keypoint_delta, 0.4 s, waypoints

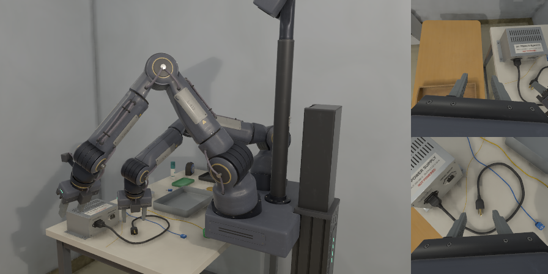R -245 534 1191, -12 89 43, 96 0 28, 55. L -401 439 1030, -41 84 36, 65 0 76, 50. Base. Camera 612, 0 20 98, 100 -1 0

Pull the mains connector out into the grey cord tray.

R495527512514500506490500497 L500500500 B500500500
